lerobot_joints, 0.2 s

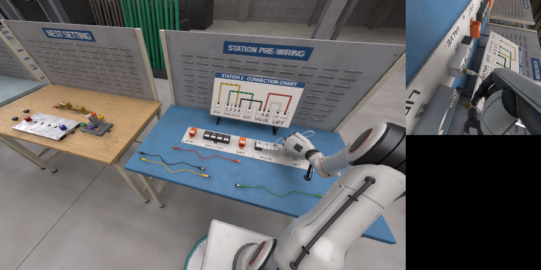R joints 31 37 111 -47 -61 -25, 742 -216 101, 83 -34 -45, 40 92 4, 0, tips 24 50 155, 26 78 157, 9 64 88, -15 61 79, -32 60 71. Torso joints 572. Base. Camera 19 177 780, 67 19 -72, 27 -96 0
{"j1.pos": 31.0, "j2.pos": 37.1, "j3.pos": 110.9, "j4.pos": -46.7, "j5.pos": -61.1, "j6.pos": -24.8, "grip.pos": 0, "thumb_x.pos": 24.1, "thumb_y.pos": 50.3, "thumb_z.pos": 155.2, "index_x.pos": 25.9, "index_y.pos": 78.0, "index_z.pos": 157.4, "middle_x.pos": 9.4, "middle_y.pos": 64.5, "middle_z.pos": 87.9, "ring_x.pos": -14.7, "ring_y.pos": 61.2, "ring_z.pos": 78.7, "little_x.pos": -31.6, "little_y.pos": 59.8, "little_z.pos": 71.4, "t1.pos": 572.1, "forward.pos": 0.0, "left.pos": 0.0, "turn_left.pos": 0.0}

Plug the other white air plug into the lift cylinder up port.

{"j1.pos": 30.9, "j2.pos": 37.2, "j3.pos": 110.8, "j4.pos": -46.7, "j5.pos": -61.0, "j6.pos": -24.8, "grip.pos": 0, "thumb_x.pos": 26.1, "thumb_y.pos": 62.4, "thumb_z.pos": 150.2, "index_x.pos": 28.9, "index_y.pos": 66.1, "index_z.pos": 151.4, "middle_x.pos": 9.4, "middle_y.pos": 64.9, "middle_z.pos": 87.9, "ring_x.pos": -14.7, "ring_y.pos": 62.2, "ring_z.pos": 77.8, "little_x.pos": -31.2, "little_y.pos": 60.1, "little_z.pos": 71.0, "t1.pos": 572.1, "forward.pos": 0.0, "left.pos": -0.1, "turn_left.pos": 0.0}
